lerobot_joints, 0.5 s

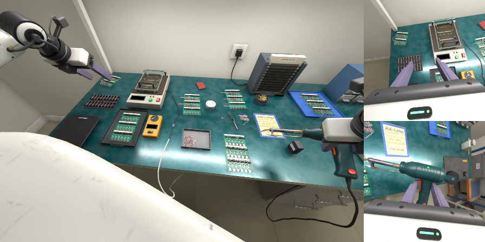R joints 121 42 -124 115 -105 81 -120, 512 -288 179, 40 -36 -85, 9 -90 42, 44. L joints 123 104 -109 109 -108 73 27, 434 591 208, 54 20 -82, 36 -93 1, 76. Torso joints 307. Base. Head 27 50. Camera 139 35 521, 57 29 -76, 45 -89 0
{"right_j1.pos": 120.8, "right_j2.pos": 42.5, "right_j3.pos": -124.4, "right_j4.pos": 114.7, "right_j5.pos": -105.5, "right_j6.pos": 80.9, "right_j7.pos": -119.5, "right_grip.pos": 35, "left_j1.pos": 122.8, "left_j2.pos": 104.1, "left_j3.pos": -108.9, "left_j4.pos": 108.7, "left_j5.pos": -108.3, "left_j6.pos": 73.3, "left_j7.pos": 27.1, "left_grip.pos": 59, "t1.pos": 306.7, "forward.pos": 0.0, "left.pos": 0.0, "turn_left.pos": 0.0, "pan.pos": 27.0, "tilt.pos": 49.9}

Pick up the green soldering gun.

{"right_j1.pos": 121.4, "right_j2.pos": 36.0, "right_j3.pos": -124.6, "right_j4.pos": 127.5, "right_j5.pos": -112.4, "right_j6.pos": 83.0, "right_j7.pos": -119.8, "right_grip.pos": 30, "left_j1.pos": 116.5, "left_j2.pos": 108.1, "left_j3.pos": -122.9, "left_j4.pos": 104.1, "left_j5.pos": -114.5, "left_j6.pos": 52.3, "left_j7.pos": 26.8, "left_grip.pos": 45, "t1.pos": 306.7, "forward.pos": 0.0, "left.pos": 0.0, "turn_left.pos": 0.0, "pan.pos": 26.8, "tilt.pos": 49.9}
